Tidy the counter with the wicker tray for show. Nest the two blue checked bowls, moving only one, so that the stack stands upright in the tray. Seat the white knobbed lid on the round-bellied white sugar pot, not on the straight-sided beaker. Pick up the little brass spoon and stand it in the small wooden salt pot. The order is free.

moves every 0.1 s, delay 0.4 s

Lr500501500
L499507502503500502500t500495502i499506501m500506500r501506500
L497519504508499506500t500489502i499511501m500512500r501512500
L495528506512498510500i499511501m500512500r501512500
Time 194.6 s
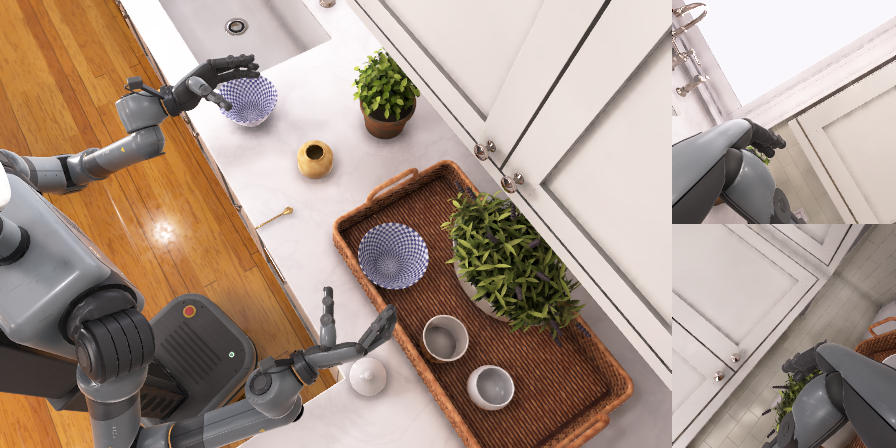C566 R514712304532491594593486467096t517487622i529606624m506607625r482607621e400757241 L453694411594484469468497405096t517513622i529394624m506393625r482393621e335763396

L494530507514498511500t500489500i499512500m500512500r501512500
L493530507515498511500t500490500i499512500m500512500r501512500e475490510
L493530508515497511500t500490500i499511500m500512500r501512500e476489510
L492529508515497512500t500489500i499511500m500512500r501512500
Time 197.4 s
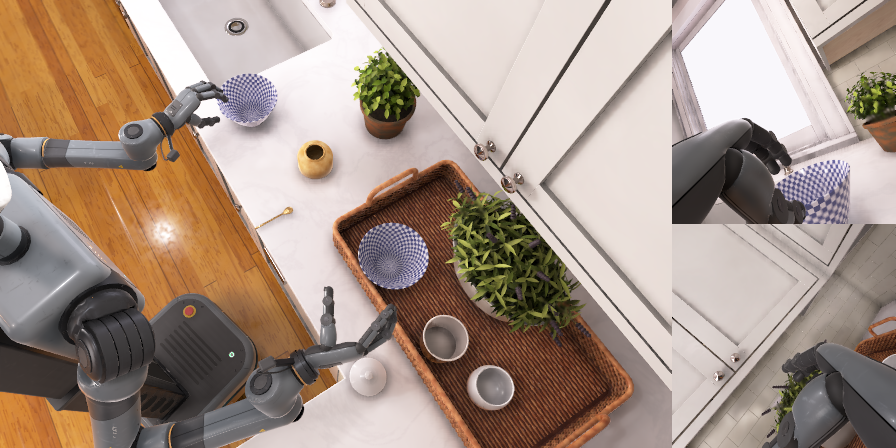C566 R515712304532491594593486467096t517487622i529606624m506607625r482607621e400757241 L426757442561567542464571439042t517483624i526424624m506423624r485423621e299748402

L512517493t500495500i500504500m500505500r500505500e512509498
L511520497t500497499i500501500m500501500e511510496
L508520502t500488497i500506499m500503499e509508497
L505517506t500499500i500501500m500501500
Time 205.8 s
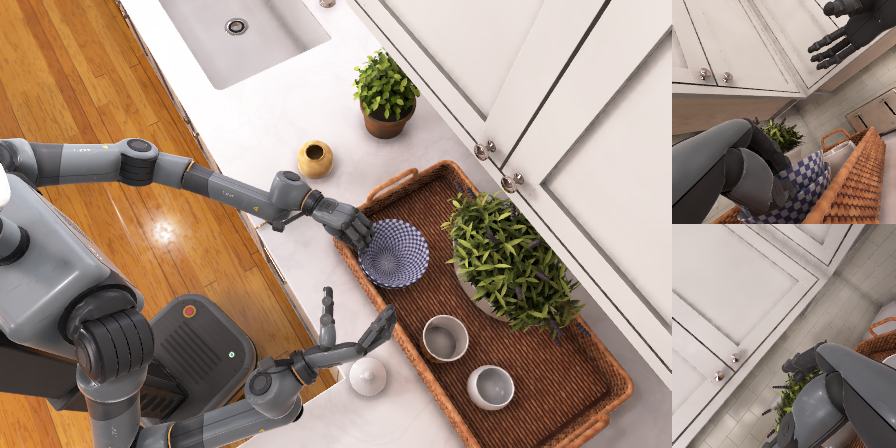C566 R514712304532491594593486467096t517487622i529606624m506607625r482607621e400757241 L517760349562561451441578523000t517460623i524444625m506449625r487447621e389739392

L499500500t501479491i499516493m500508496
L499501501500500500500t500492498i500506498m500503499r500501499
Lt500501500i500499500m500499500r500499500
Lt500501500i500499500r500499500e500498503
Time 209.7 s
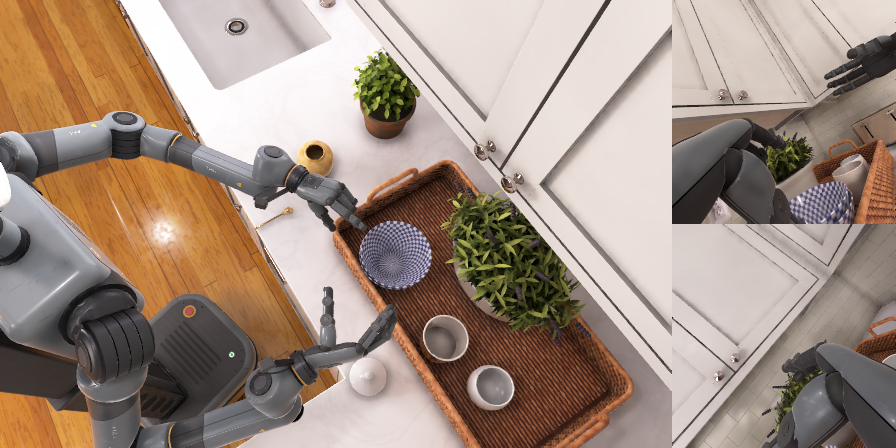C566 R514712304532491594593486467096t517487622i529606624m506607625r482607621e400757241 L509744356562561451441578523071t517513622i529395624m506456575r487460567e381734407

L488500514512515495500t500491494i499512490
L488500511512515495500t500491488i499512485
L489500511512515496500t500489485i499510489
L489500510511515496500t500490489i499510494
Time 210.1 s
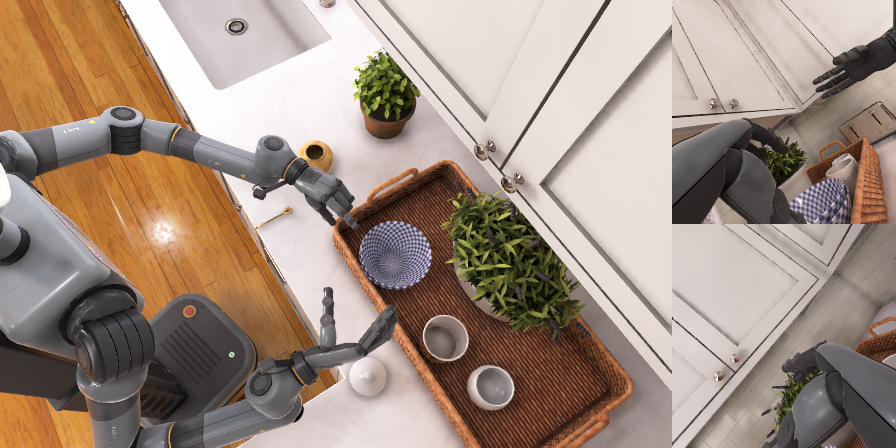C566 R514712303532491594593486467096t517487622i529606624m506607625r482607621e400757241 L506744359559564450448577537055t517502624i528406625m506456575r487460567e381731409

L489500511511515495500t500490494i499510498
L489502510512515495500t500490499i499505500
L489502509512515496500t500496500i499504500
L489502508511516496500
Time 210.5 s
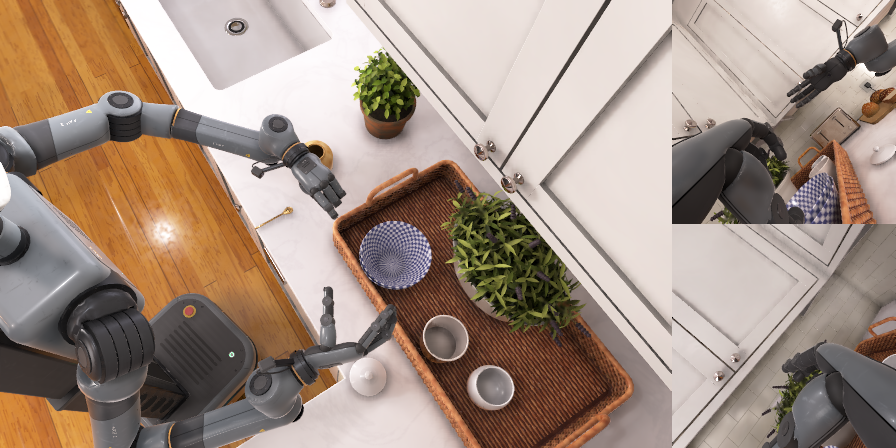C566 R514712304532491594593486467096t517487622i529606624m506607625r482607621e400757241 L500745365553569450464571560032t517488613i527423611m506456575r487460567e383723413

L490501507511516496500t500499500
L490502507511515496500t500498500
L489503507511515496500t500497500
L489503507511516495500t501499499i500503499m500500499
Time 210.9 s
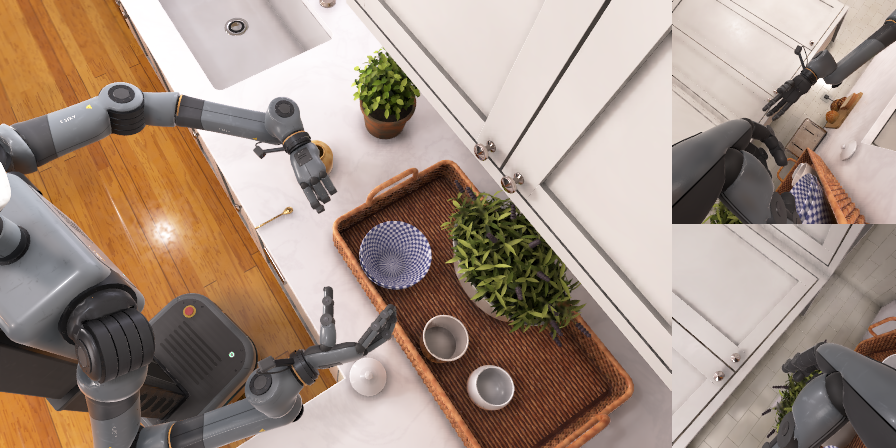C566 R514712304532491594593486467096t517487622i529606624m506607625r482607621e400757241 L495746369546574451484561578017t517477608i526431609m506456575r487460567e387716412

L490502506511516496500t500499500i500501500
L490503505511516496500i500499500
L490503505511516496500
L490504505511516496500i500499500
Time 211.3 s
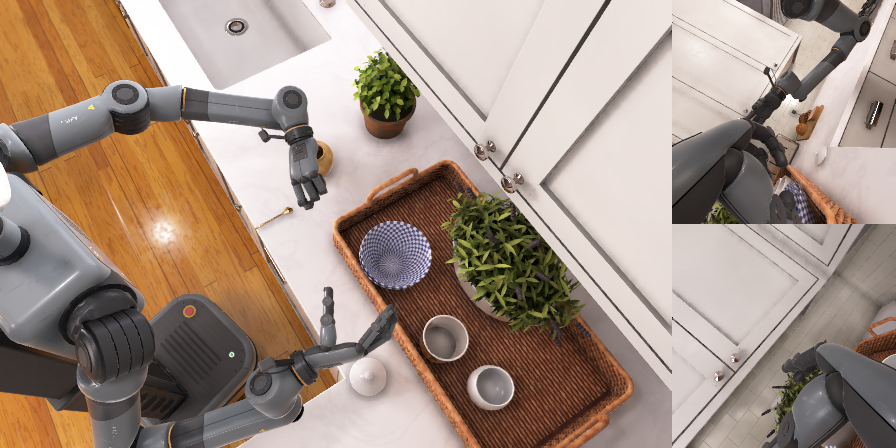C566 R515712304532491594593486467096t517487622i529606624m506607625r482607621e400757241 L491747373540579454507548588014t517475608i526433609m506456575r487460567e392711409

L490504504511516497500
L490504504511516497500
L490504504510516496500
L490505503510516497500
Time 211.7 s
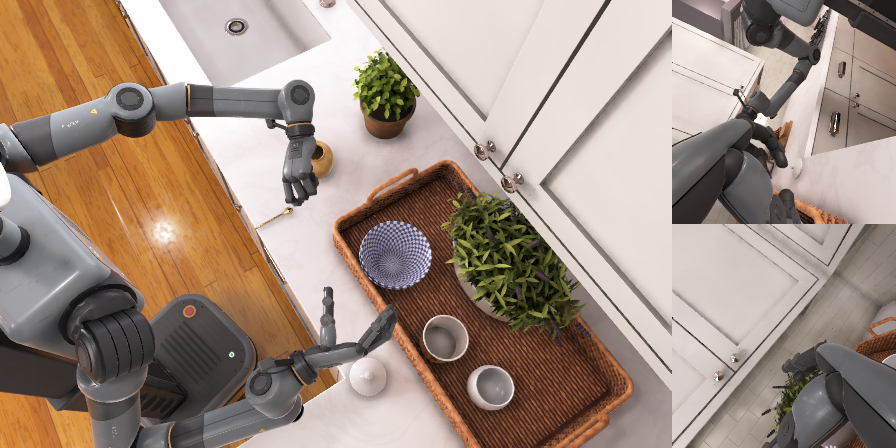C566 R515712303532491594593486467096t517487622i529606624m506607625r482607621e400757241 L486749376534584458531532590013t517474608i526433609m506456575r487460567e396707404

L490504503510516497500
L490505502511516497500
L490505502511517497500
L490506502510517498500
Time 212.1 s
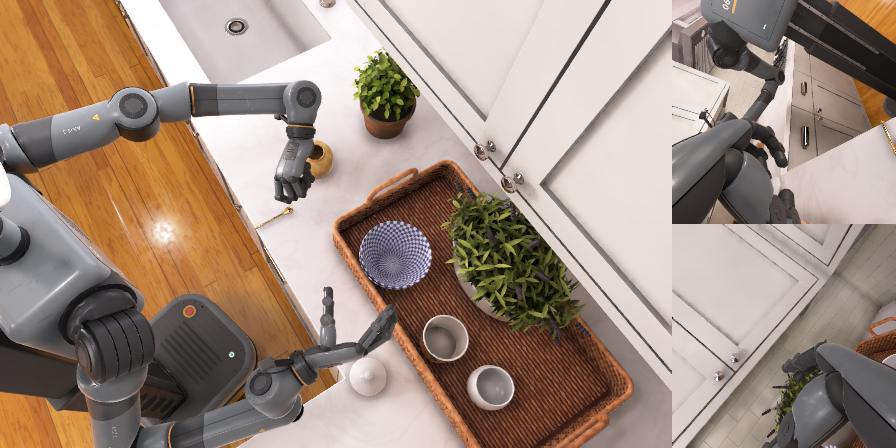C566 R515712303532491594593486467096t517487622i529606624m506607625r482607621e400757241 L482751378529588464553517583013t517474608i526433609m506456575r487460567e400704399

L490506501510516498500
L490506500510516498500
L490506501510517498500
L490507500510517498500
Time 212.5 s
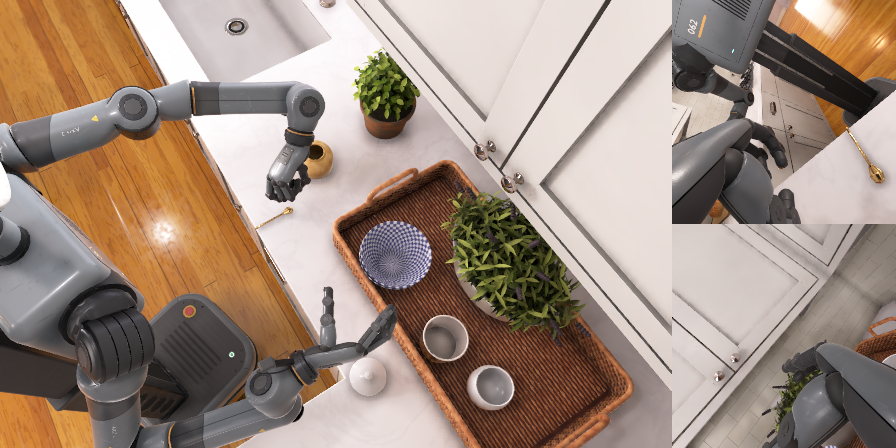C566 R514712304532491594593486467096t517487622i529606624m506607625r482607621e400757241 L477753380525592471572502569013t517474608i526433609m506456575r487460567e402700397

L490507499510517498500
L490507499509517498500
L491507498509516499500
L491508498510516499500
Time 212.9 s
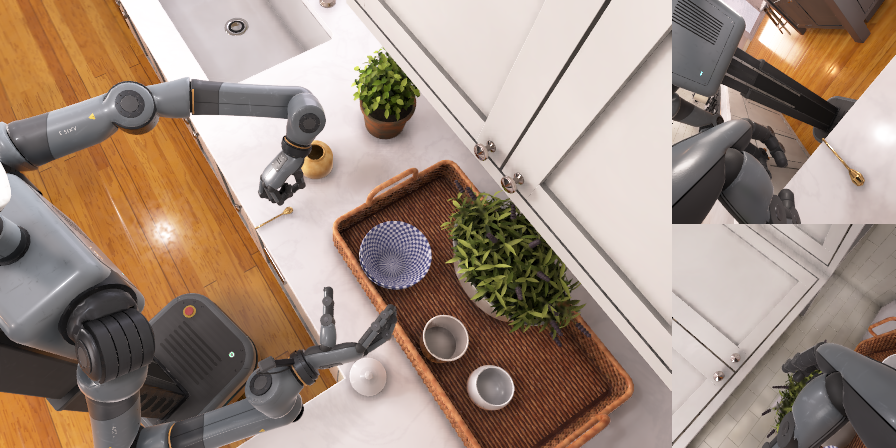C566 R514712304532491594593486467096t517487622i529606624m506607625r482607621e400757241 L473755381522595478587491549013t517474608i526433609m506456575r487460567e402696397

L490508497510517499500
L490508497509517499500
L490509497509517499500
L491509496510517500500
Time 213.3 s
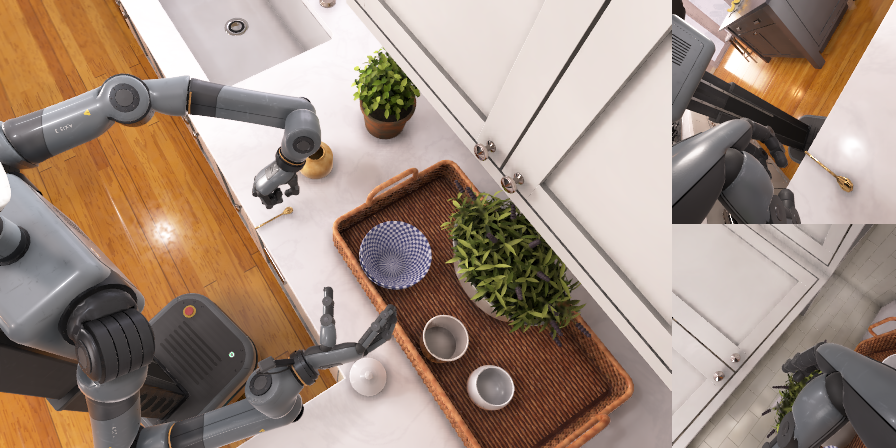C566 R514712304532491594593486467096t517487622i529606624m506607625r482607621e400757241 L469759381520597487596484524013t517474608i526433609m506456575r487460567e402690398

L491509495510517500500
L490509494510517500500
L491510494509517500500e502495494
L491512494509516500500
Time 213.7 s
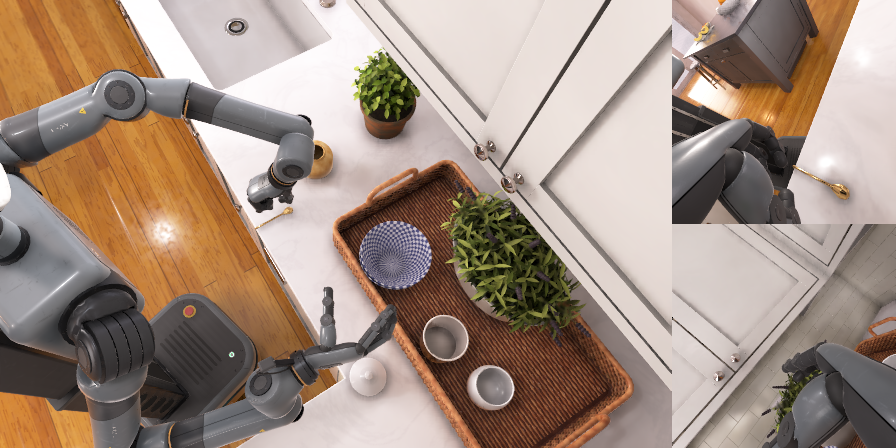C566 R514712304532491594593486467096t517487622i529606624m506607625r482607621e400757241 L465762380519598496598481496013t517474608i526433609m506456575r487460567e402685397

L491514494509516500500
L491516494510517500500
L492520495509517500500
L493523495508515499500
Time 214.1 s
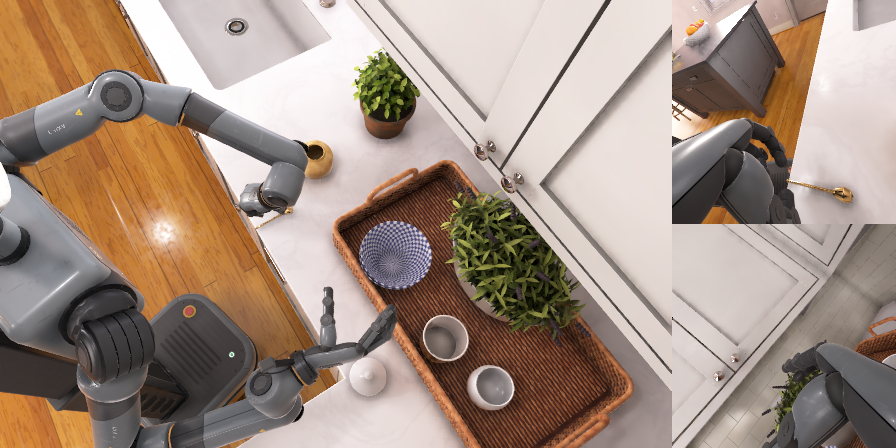C566 R515712303532491594593486467096t517487622i529606624m506607625r482607621e400757241 L461766378519598505594484469013t517474608i526433609m506456575r487460567e403682394

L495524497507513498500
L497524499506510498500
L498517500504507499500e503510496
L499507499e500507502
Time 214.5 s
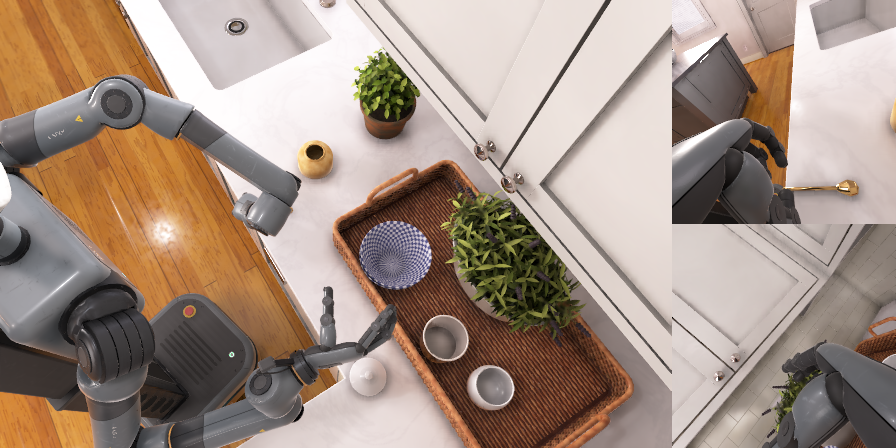C566 R514712303532491594593486467096t517487622i529606624m506607625r482607621e400757241 L458773376521597513583490445013t517474608i526433609m506456575r487460567e405681389

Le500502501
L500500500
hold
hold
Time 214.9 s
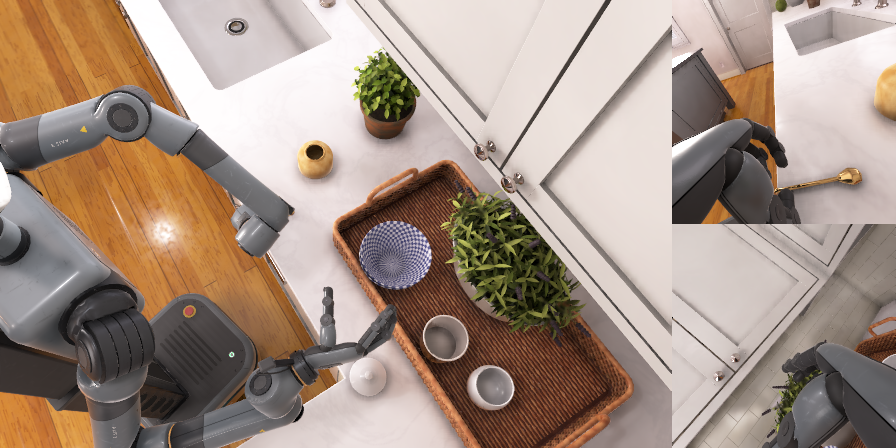C566 R515712303532491594593486467096t517487622i529606624m506607625r482607621e400757241 L456783375525595518573494432013t517474608i526433609m506456575r487460567e406684386

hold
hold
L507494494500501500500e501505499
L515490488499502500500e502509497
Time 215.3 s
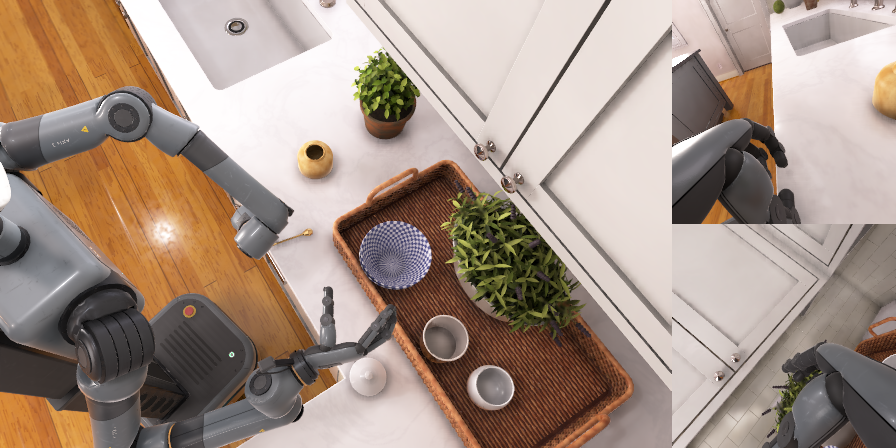C566 R514712304532491594593486467096t517487622i529606624m506607625r482607621e400757241 L456783375525595518572494431013t517474608i526433609m506456575r487460567e407685386

L517497487500502500500e503516494
L514507490e504520491
L508508494500501499500e502513495
hold
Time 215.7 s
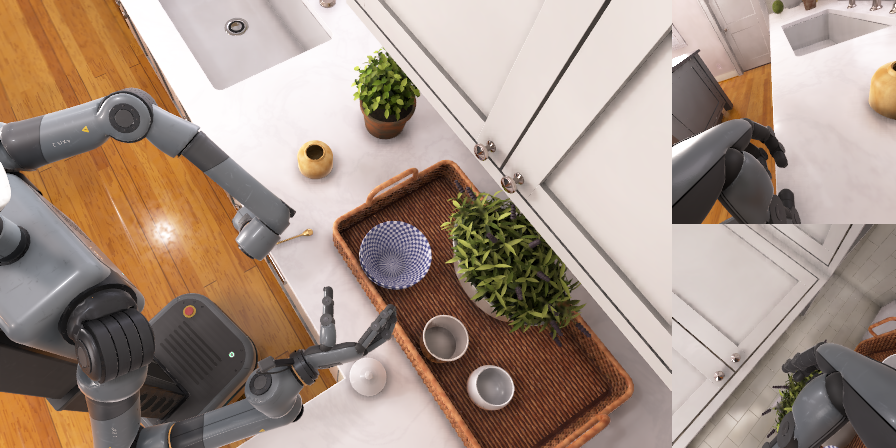C566 R514712304532491594593486467096t517487622i529606624m506607625r482607621e400757241 L459781373525595517572494430013t517474608i526433609m506456575r487460567e407686386

hold
L499500501500500500500
L500499500
L503495497500503500500e500500501
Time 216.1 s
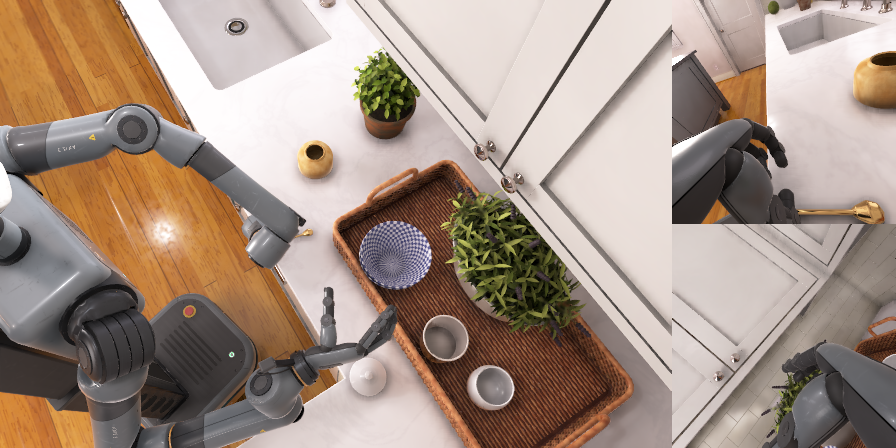C566 R515712303532491594593487467096t517487622i529606624m506607625r482607621e400757241 L464783369526595517570493429013t517474608i526433609m506456575r487460567e408692383

L506490495500506500500e500503503
L507493493500507501500e500506501
L508499492500508501500e500511498
L507505492500507500500e501512497
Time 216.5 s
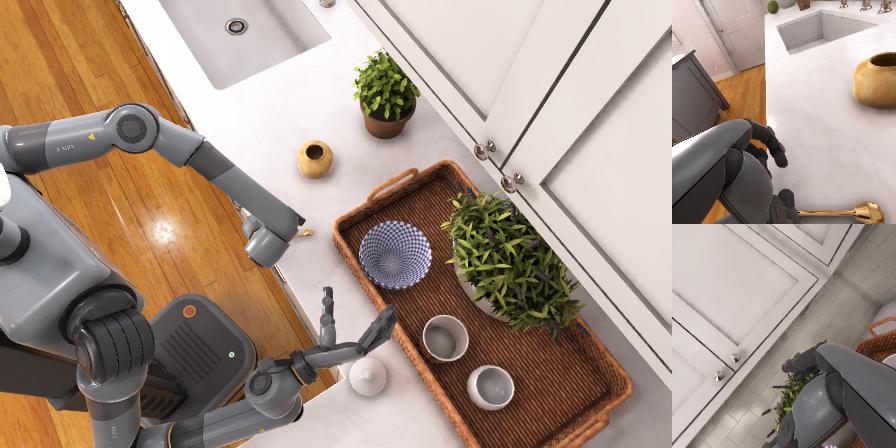C566 R514712304532491594593486467096t517487622i529606624m506607625r482607621e400757241 L464782370526595517570493429013t517474608i526433609m506456575r487460567e408692383

L505509495500505499500e501510497
L503507497e501506497
L501502499500501500500e500502499
hold
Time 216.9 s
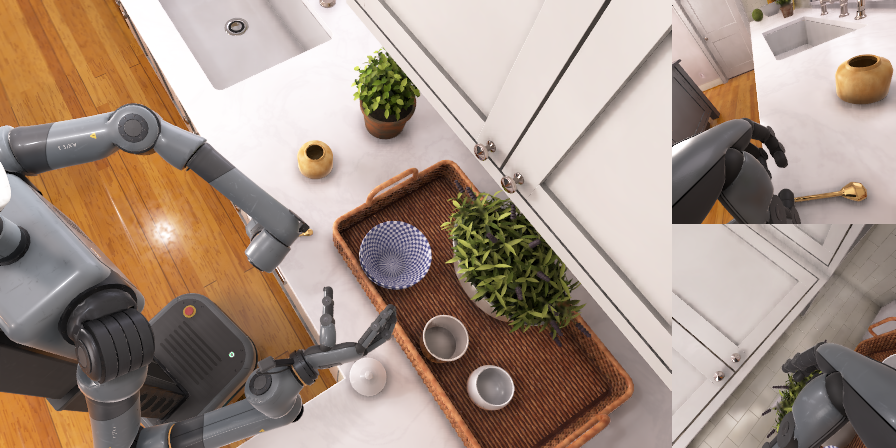C566 R514712304532491594593486467096t517487622i529606624m506607625r482607621e400757241 L467781366527595514562494422013t517474608i526433609m506456575r487460567e408695384

hold
L500501501
L500503500
L500504500501500499500e500507500
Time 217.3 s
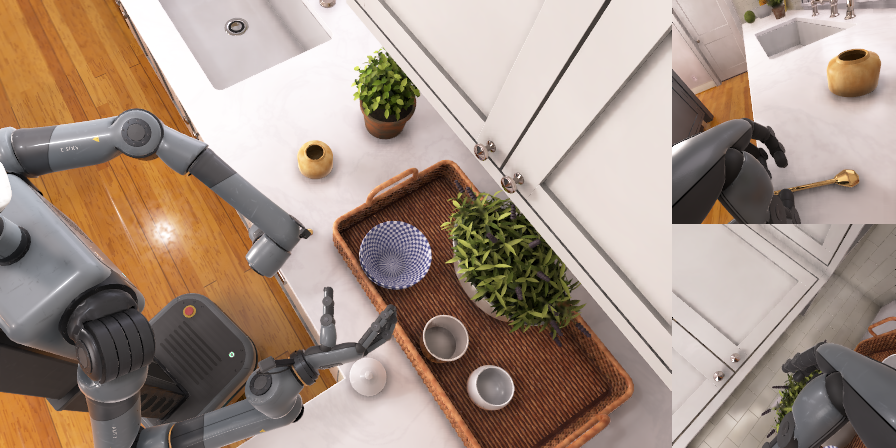C566 R515712303532491594593486467096t517487622i529606624m506607625r482607621e400757241 L468783365528595513559494419013t517474608i526433609m506456575r487460567e408697383

L499505500e499509502
L499505500500500500500e498509503
L500504500e499508501
L500505500e499508500
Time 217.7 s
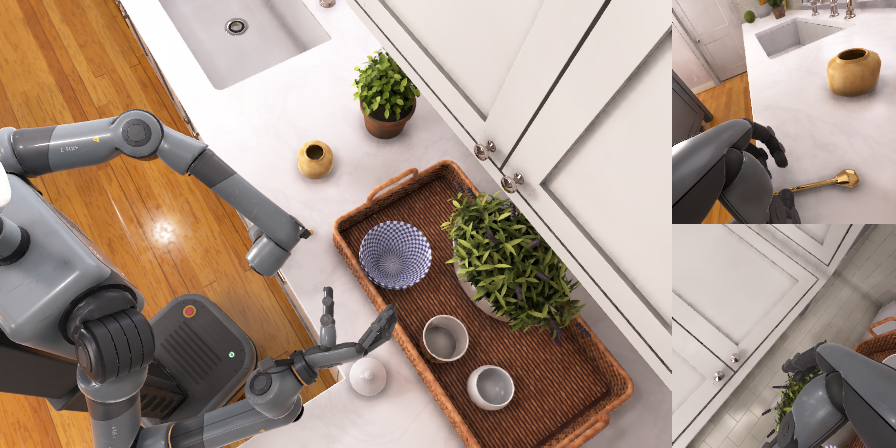C566 R515712304532491594593486467096t517487622i529606624m506607625r482607621e400757241 L469784365528595513559494419013t517474608i526433609m506456575r487460567e408698383

L500505500e498509502
L500505500e498509502
L500505501e498508502
L500505500e498507501
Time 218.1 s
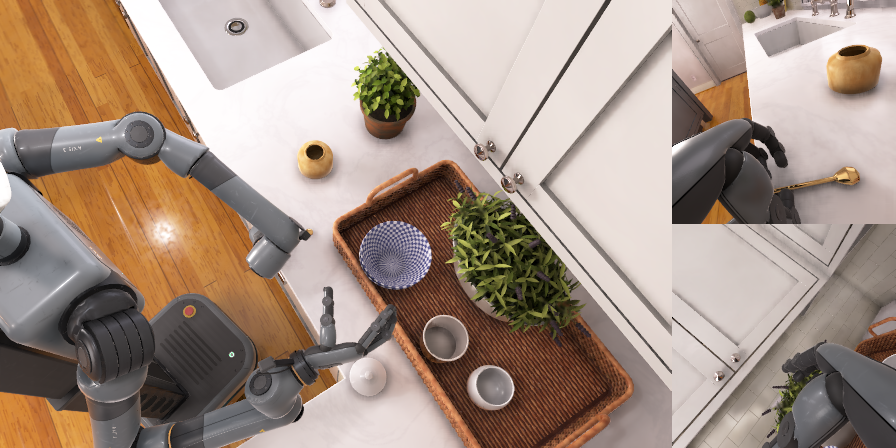C566 R514712304532491594593486467096t517487622i529606624m506607625r482607621e400757241 L468786365528595513559494419013t517474608i526433609m506456575r487460567e408702383

L500505500e498507501
L500505500e499508499
L499505500e498508501
L500504500e498508501
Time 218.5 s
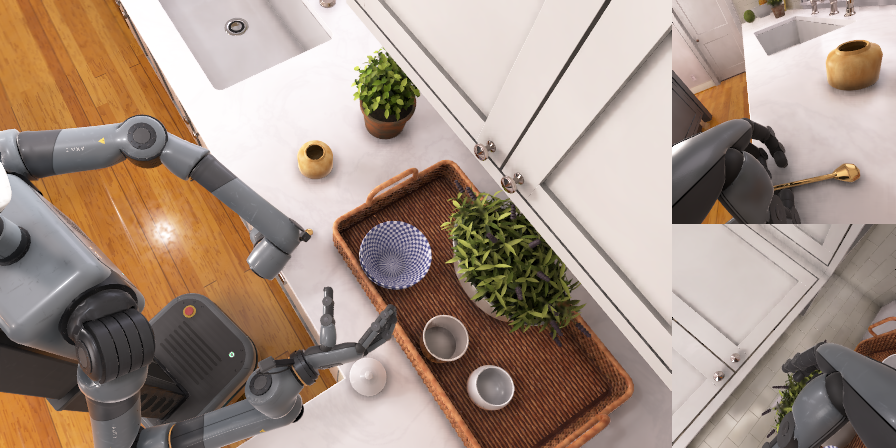C566 R515712304532491594593486467096t517487622i529606624m506607625r482607621e400757241 L469788365528595513559494419013t517474608i526433609m506456575r487460567e407705384

L500505500e499508499
L500500500e500499500
hold
hold
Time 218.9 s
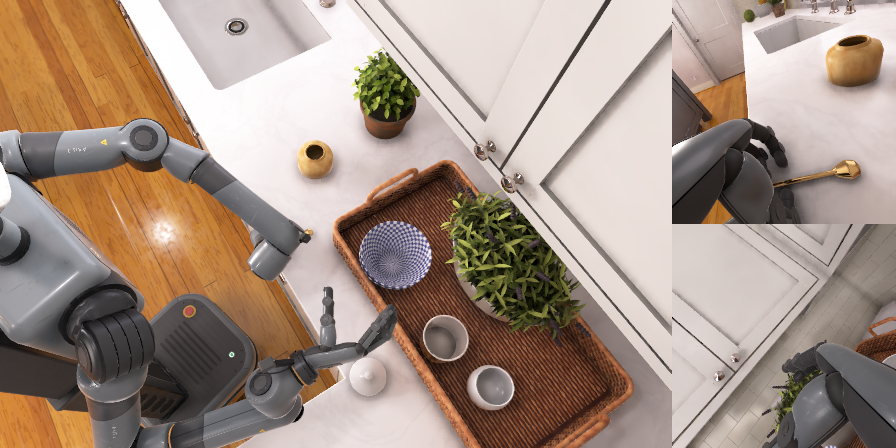C566 R514712304532491594593486467096t517487622i529606624m506607625r482607621e400757241 L468790365528595513559494419013t517474608i526433609m506456575r487460567e406709384

hold
hold
hold
L500501500t500497500i500502500
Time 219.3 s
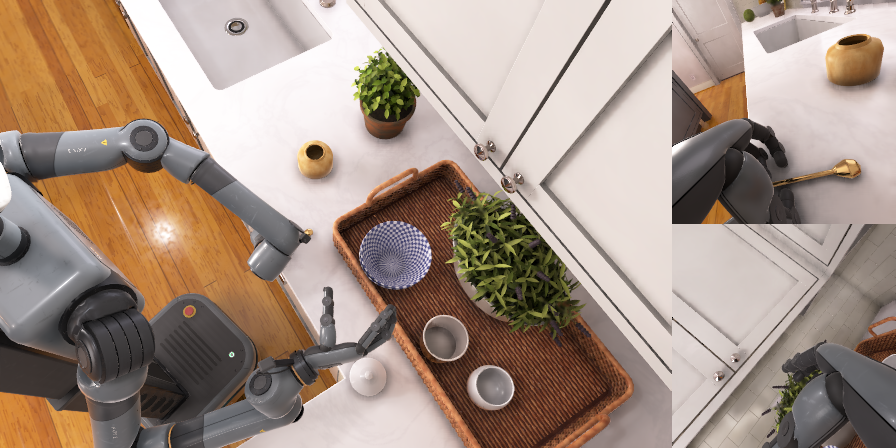C566 R515712303532491594593486467096t517487622i529606624m506607625r482607621e400757241 L469790365528595513559494419013t517474608i526433609m506456575r487460567e406709384

Lt500495500i500505500
Le499506500
Li500505500
Li500505500
Lt500499500i500505500
Lt500498500i500505500
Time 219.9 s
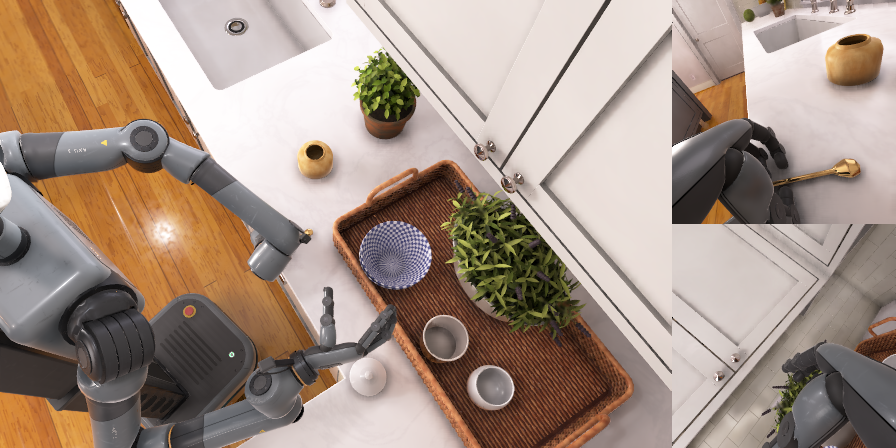C566 R514712303532491594593486467096t517487622i529606624m506607625r482607621e400757241 L469790365528595514559494419009t517471608i526436609m506456575r487460567e406709384

Lt500497500i500505500
Lt500496500i500505500
Li500505500
Lt500496500
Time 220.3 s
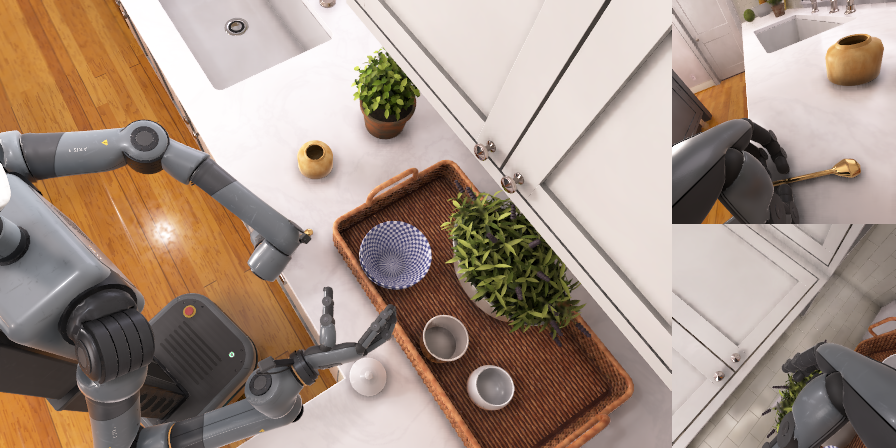C566 R514712303532491594593486467096t517487622i529606624m506607625r482607621e400757241 L469790365528595513559494419004t518469607i525442609m506456575r487460567e406711384

hold
L500498501t499496500
L500495501t500499500i500502499
L500490500t500498498i499504497m500500498r500500498
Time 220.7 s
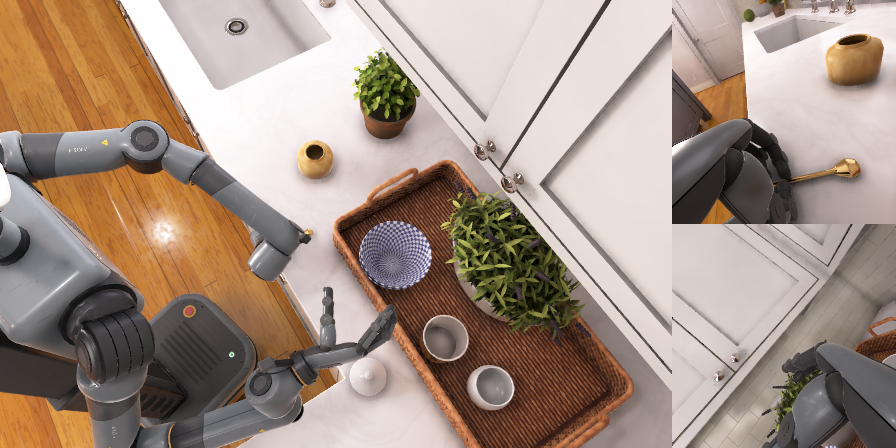C566 R514712303532491594593486467096t517487622i529606624m506607625r482607621e400757241 L469790365528595513559494419000t518466607i524448609m506456575r487460567e406711384

L499487500m500500497r500500497e499496506
L499486500t501498499i500504498m500500497r500500497
L500487500m500500497r500500497
L500492500t501497499m500500497r500500497
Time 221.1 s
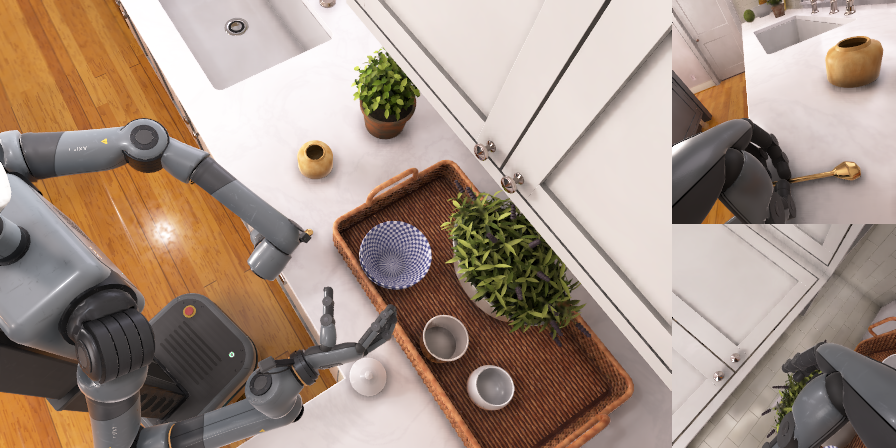C566 R515712304532491594593486467096t517487622i529606624m506607625r482607621e400757241 L469789365528595513559494419000t517464608i524449609m506456574r487460566e406710385

L500497500m500500497r500499498
hold
hold
L501488504501503502500
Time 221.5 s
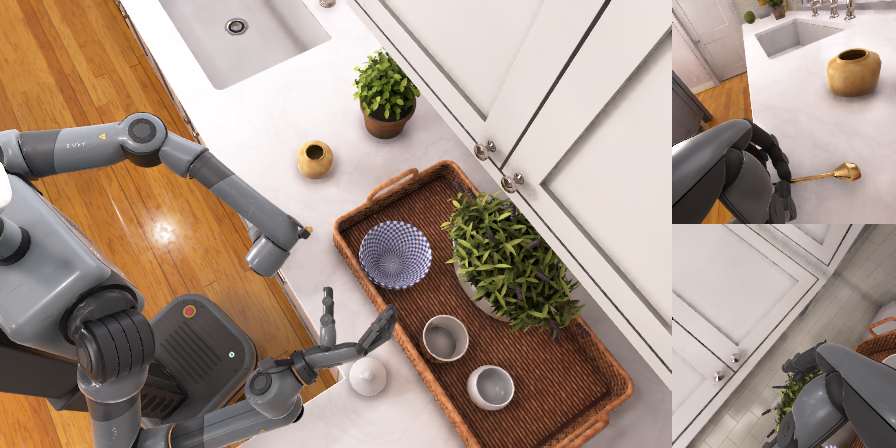C566 R514712303532491594593486467096t517487622i529606624m506607625r482607621e400757241 L469783365528595513559494419000t517465607i524450609m506456570r487460562e406708386

L503477509503506505500
L505474515505510507500
L507477517507513509500
L508479519507514510500
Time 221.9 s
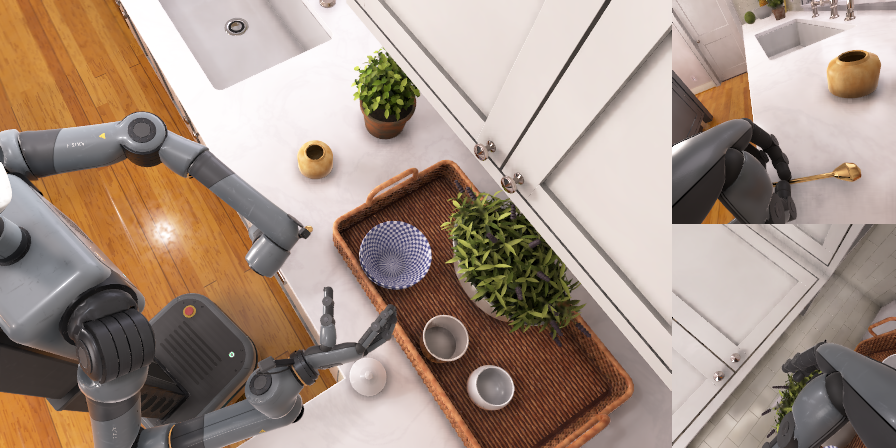C566 R515712303532491594593486467096t517487622i529606624m506607625r482607621e400757241 L469783365528595513559494419000t517465607i524450609m506456568r487459561e406707387

L508481519507514510500t501496498m500500499r500500499
L507482520508514510500t501497499
L507483519508514510500t501496499
L507483519507514510500r500499499
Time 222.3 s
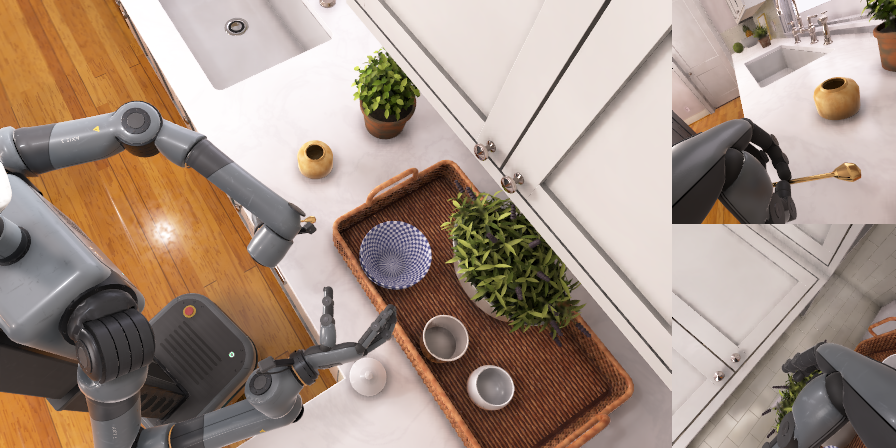C566 R514712304532491594593486467096t517487622i529606624m506607625r482607621e400757241 L471772372519597517545507411000t517465607i524450609m506456568r487459561e406700388

L507484519507515510500t501495498i500504498m500500499r500499498
L507486519507515510500t501496498
L507487519507514509500t501495498m500500498
L507487519507514509500i499505497r500500499
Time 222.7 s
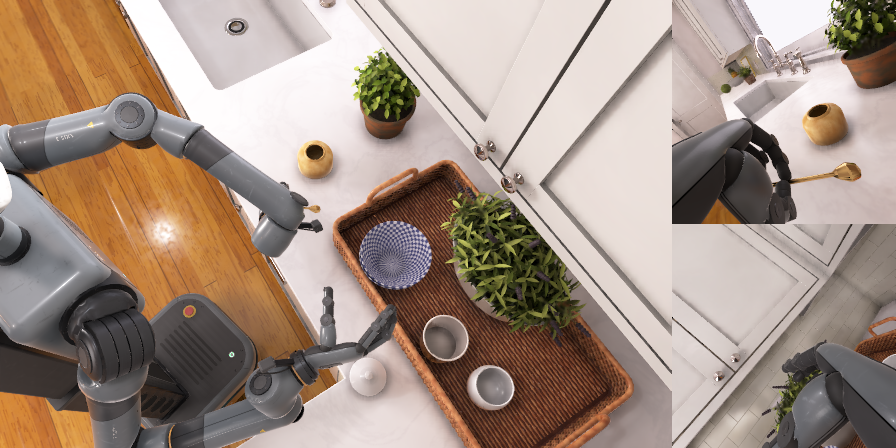C566 R514712304532491594593486467096t517487622i529606624m506607625r482607621e400757241 L473764380508596525523523405000t517465608i524450609m506456567r487459560e406693388

L507488519508515510500i500504497
L507489519508514510500i499505497m500499499r500499499
L507490519507514510500t502494497i500506496m500499499
L507491519507515510500
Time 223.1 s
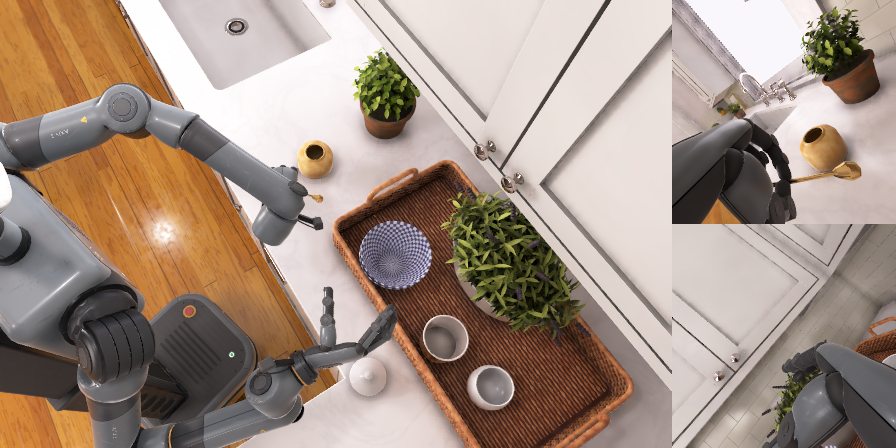C566 R515712304532491594593486467096t517487622i529606624m506607625r482607621e400757241 L476758389500594534499534406000t517464608i524450609m506456566r487458558e406687389

L507491520507515510500m500500499r500500499
L507492519507514510500
L507492519507514510500
L507493519507514510500
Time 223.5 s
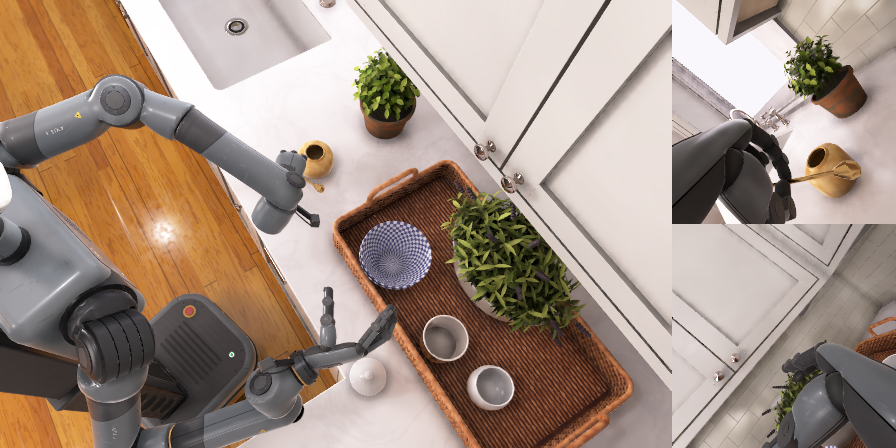C566 R515712303532491594593486467096t517487622i529606624m506607625r482607621e400757241 L479753398494589545473542413000t517464607i524450609m506455564r486457557e404682390

L506494520508514509500
L506495519508515509500
L507495519507515510500
L506495520507514510500
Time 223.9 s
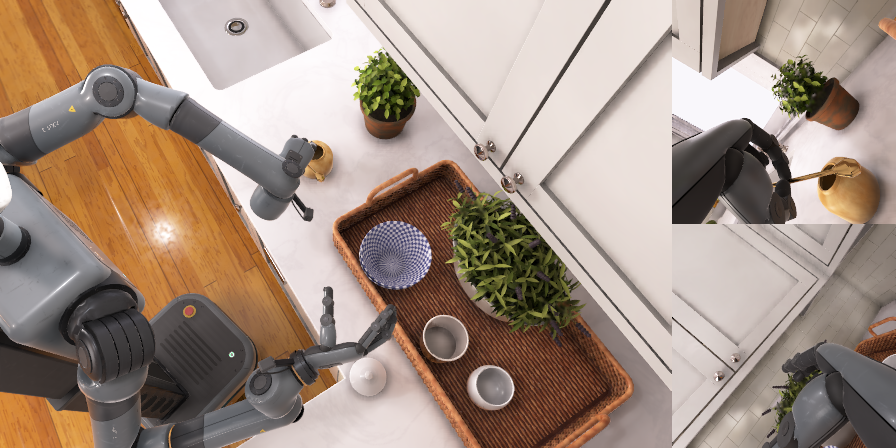C566 R514712304532491594593486467096t517487622i529606624m506607625r482607621e400757241 L482750406490583556449544426000t518464607i524450609m506455564r486457556e402678392

L506496520507514510500
L506497520507514510500
L506497519507514509500
L505500518507514509500
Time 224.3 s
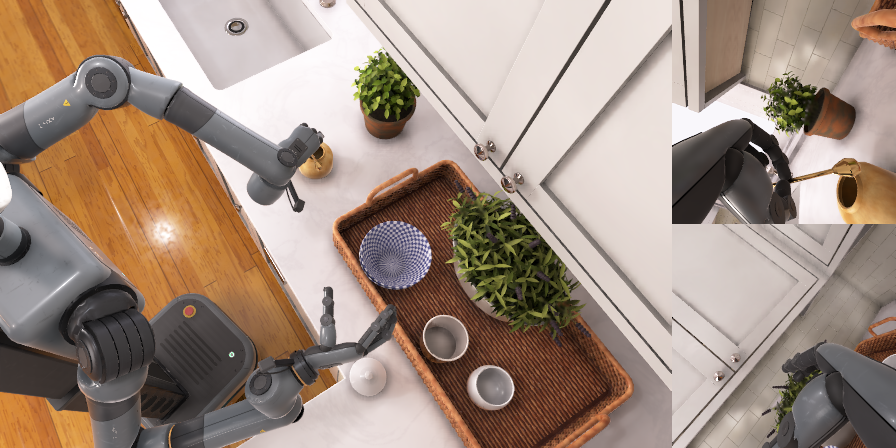C566 R514712304532491594593486467096t517487622i529606624m506607625r482607621e400757241 L484747415491574566428542444000t518464607i524450609m506455564r486457556e400674395

L504504515506512508500
L503508510504510507500
L502509505503507505500t501496498i500504497
L501506502502504503500t501497499i500503498m500500501r500500501
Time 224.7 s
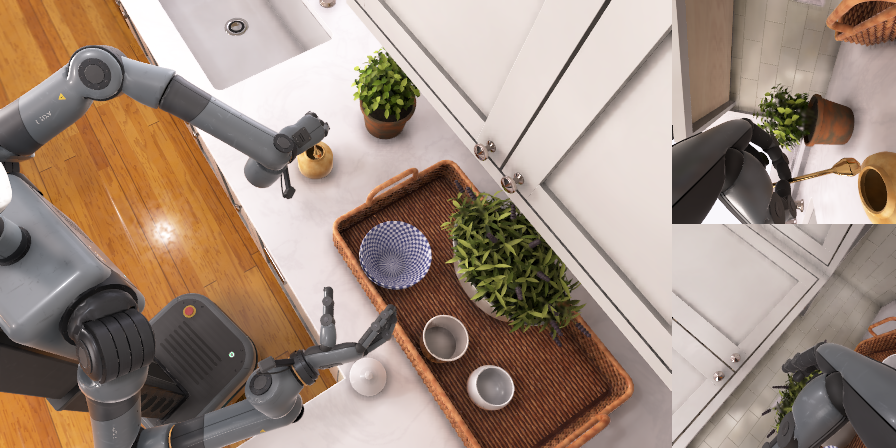C566 R515712304532491594593486467096t517487622i529606624m506607625r482607621e400757241 L487746424495566575413534465000t518464607i524450609m506455564r486457556e397671398

L500502500m500501502r500501502
Lm500501503r500501503
hold
hold
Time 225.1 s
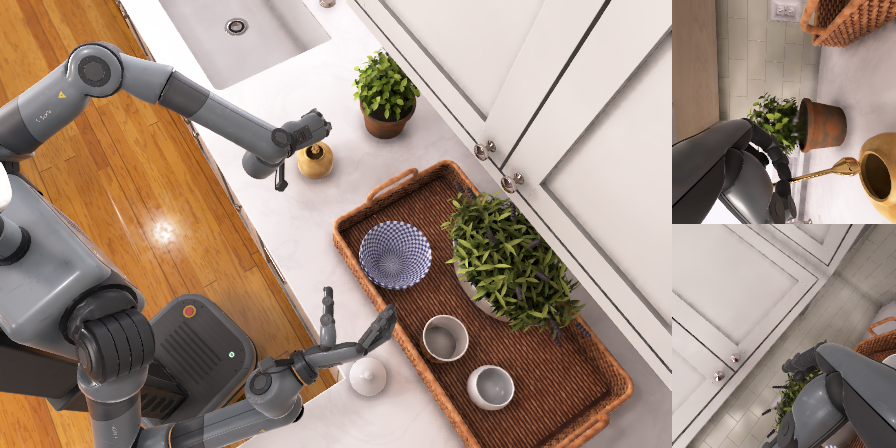C566 R514712304532491594593486467096t517487622i529606624m506607625r482607621e400757241 L488749428499561579406527478000t518464607i524450609m506455564r486457556e396671400

hold
L498509503
L496519506
L497526505e503517504
L499527502
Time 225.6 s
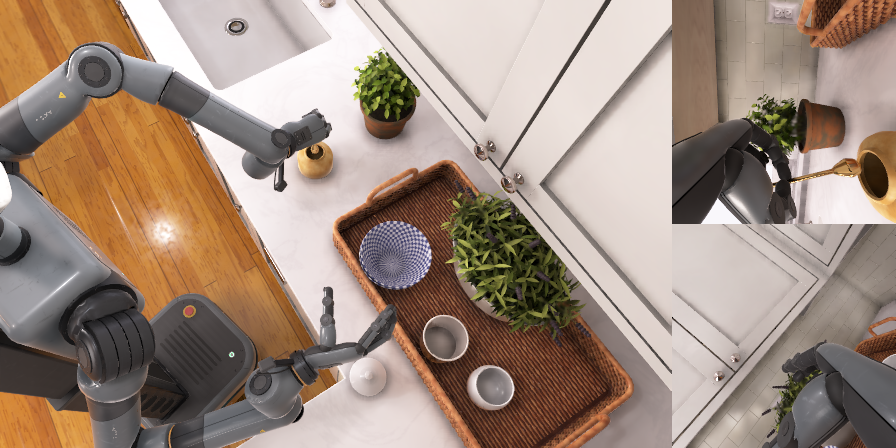C566 R514712304532491594593486467096t517487622i529606624m506607625r482607621e400757241 L488749428499561579406527479000t518464607i524450609m506456567r487458559e396671400

L500525500
L500521500
L500517499
L499513500
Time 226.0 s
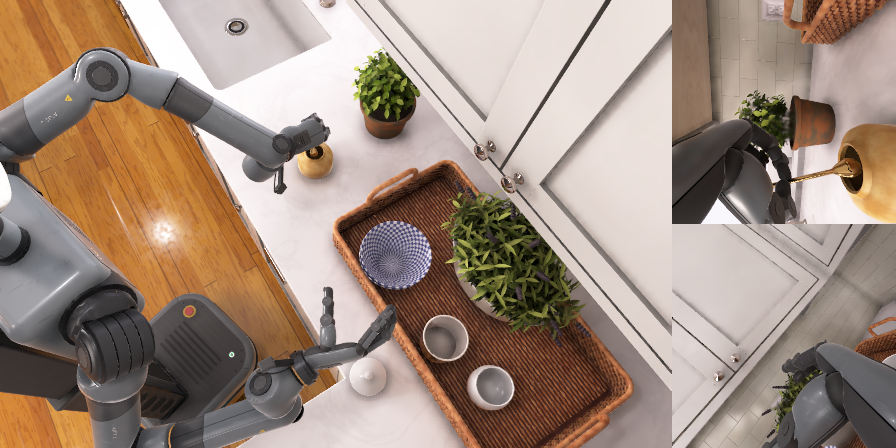C566 R514712304532491594593486467096t517487622i529606624m506607625r482607621e400757241 L487757429499561579406527479000t518464607i524450609m506456567r487458559e397676401

hold
L500502500
hold
hold
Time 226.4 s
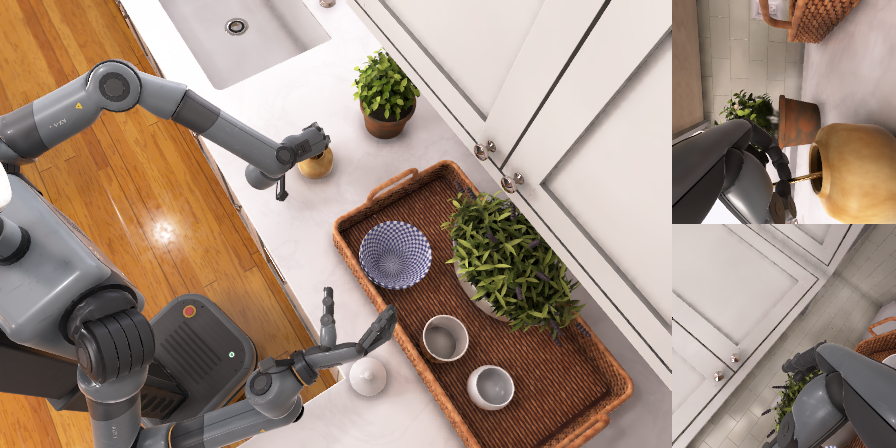C566 R515712303532491594593486467096t517487622i529606624m506607625r482607621e400757241 L487766429499561579406527479000t518464607i524450609m506456567r487458559e399682400

Lt501498499i500502498m500500501
L500500500t500499500i500501500
Lt500501500i500499500m500500499
Lt500502500i500499500m500500499
